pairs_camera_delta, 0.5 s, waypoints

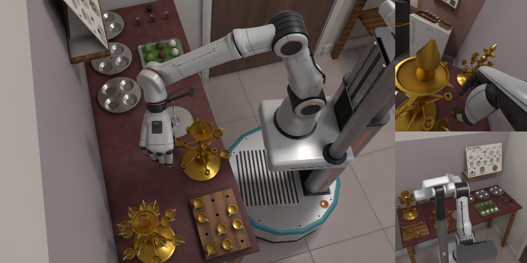R -90 81 1304, 12 50 86, -5 86 -50, 21, tips 21 37 177, 22 97 178, 9 61 105, -14 58 94, -31 56 85. Base. Camera 1358, 0 -47 -88

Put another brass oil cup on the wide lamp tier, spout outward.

position x=+79 y=+124 z=-41 rotation rx=-2.1 ry=-15.1 rz=-31.8 grip=+1 thumb thumb_x=+0 thumb_y=+0 thumb_z=+0 index index_x=+0 index_y=-1 index_z=+0 middle middle_x=+0 middle_y=+1 middle_z=+0 ring ring_x=+0 ring_y=+0 ring_z=+0 little little_x=+0 little_y=+0 little_z=+0
